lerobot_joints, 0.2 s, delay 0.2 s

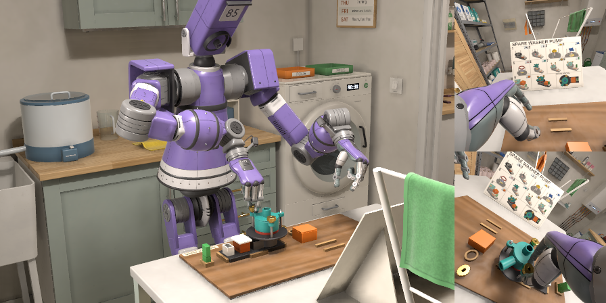R joints 92 36 -106 127 37 -84 103, 391 -66 125, 0 1 -100, 100 -7 0, 11, tips 14 28 124, 15 64 125, 7 45 63, -10 43 56. L joints 27 30 -7 115 35 -81 45, 483 193 165, 12 -46 -88, -97 -25 0, 23, tips 15 -20 125, 15 -73 126, 7 -43 74, -10 -40 66. Torso joints 536. Base. Camera 1665 -889 665, -84 49 -24, 51 86 -3
{"right_j1.pos": 91.8, "right_j2.pos": 36.4, "right_j3.pos": -106.1, "right_j4.pos": 127.0, "right_j5.pos": 36.6, "right_j6.pos": -83.9, "right_j7.pos": 103.4, "right_grip.pos": 11, "right_thumb_x.pos": 14.1, "right_thumb_y.pos": 28.4, "right_thumb_z.pos": 124.3, "right_index_x.pos": 15.1, "right_index_y.pos": 63.5, "right_index_z.pos": 125.2, "right_middle_x.pos": 6.6, "right_middle_y.pos": 44.7, "right_middle_z.pos": 62.7, "right_ring_x.pos": -9.9, "right_ring_y.pos": 43.2, "right_ring_z.pos": 56.0, "left_j1.pos": 26.6, "left_j2.pos": 29.8, "left_j3.pos": -6.7, "left_j4.pos": 115.4, "left_j5.pos": 35.4, "left_j6.pos": -80.9, "left_j7.pos": 45.4, "left_grip.pos": 24, "left_thumb_x.pos": 14.6, "left_thumb_y.pos": -20.1, "left_thumb_z.pos": 124.7, "left_index_x.pos": 15.0, "left_index_y.pos": -72.9, "left_index_z.pos": 125.5, "left_middle_x.pos": 6.5, "left_middle_y.pos": -43.0, "left_middle_z.pos": 74.1, "left_ring_x.pos": -9.8, "left_ring_y.pos": -40.2, "left_ring_z.pos": 65.9, "t1.pos": 535.7, "forward.pos": 0.0, "left.pos": 0.0, "turn_left.pos": 0.0}

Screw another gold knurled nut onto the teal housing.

{"right_j1.pos": 91.3, "right_j2.pos": 20.0, "right_j3.pos": -103.3, "right_j4.pos": 112.0, "right_j5.pos": 58.2, "right_j6.pos": -109.6, "right_j7.pos": 147.3, "right_grip.pos": 0, "right_thumb_x.pos": 15.5, "right_thumb_y.pos": 40.6, "right_thumb_z.pos": 121.2, "right_index_x.pos": 16.9, "right_index_y.pos": 52.1, "right_index_z.pos": 122.2, "right_middle_x.pos": 6.5, "right_middle_y.pos": 44.8, "right_middle_z.pos": 62.7, "right_ring_x.pos": -9.9, "right_ring_y.pos": 43.3, "right_ring_z.pos": 56.0, "left_j1.pos": 26.7, "left_j2.pos": 29.8, "left_j3.pos": -6.7, "left_j4.pos": 115.4, "left_j5.pos": 35.4, "left_j6.pos": -80.9, "left_j7.pos": 45.4, "left_grip.pos": 24, "left_thumb_x.pos": 14.7, "left_thumb_y.pos": -19.9, "left_thumb_z.pos": 124.6, "left_index_x.pos": 15.0, "left_index_y.pos": -72.7, "left_index_z.pos": 125.5, "left_middle_x.pos": 6.5, "left_middle_y.pos": -43.1, "left_middle_z.pos": 74.3, "left_ring_x.pos": -9.8, "left_ring_y.pos": -40.5, "left_ring_z.pos": 65.4, "t1.pos": 535.1, "forward.pos": 0.1, "left.pos": 0.0, "turn_left.pos": 0.0}
